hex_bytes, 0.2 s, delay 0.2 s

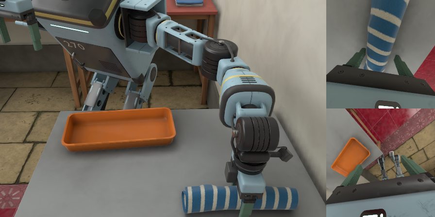R -395 325 765, 0 100 0, -90 0 43, 110. L 185 588 438, 0 100 0, -1 0 -100, 82. Base. Camera 616, 0 59 81, 100 0 0

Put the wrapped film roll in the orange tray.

8008008008008008000008027FF805800800800488800800800
